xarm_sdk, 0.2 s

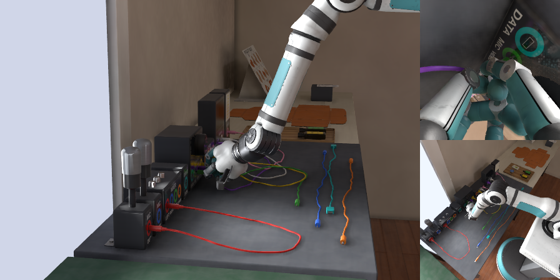R 740 -8 41, 65 -57 -51, 24 -48 84, 12, tips 0 15 121, 2 -10 144, -2 6 143, 16 -12 100, 23 8 78. Base. Camera 407 1730 519, 18 -96 -21, -98 -19 0
arm.set_servo_cartesian([740.3, -8.0, 41.1, 121.2, -10.3, 42.7])
arm.set_gripper_position(64)
arm.move_thumb(0.0, 15.4, 121.2)
arm.move_index(2.5, -10.3, 144.4)
arm.move_middle(-1.5, 6.2, 143.3)
arm.move_ring(16.4, -11.6, 100.2)
arm.move_little(22.6, 7.8, 77.5)
base.move(0.0, 0.0, 0.0)

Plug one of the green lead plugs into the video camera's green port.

arm.set_servo_cartesian([752.7, -11.0, 37.7, 121.1, -10.4, 43.0])
arm.set_gripper_position(107)
arm.move_thumb(0.0, 27.8, 100.4)
arm.move_index(3.9, 2.6, 143.9)
arm.move_middle(0.4, -4.6, 139.9)
arm.move_ring(12.6, -16.6, 93.2)
arm.move_little(20.3, 6.7, 93.5)
base.move(-0.2, 0.0, 0.0)
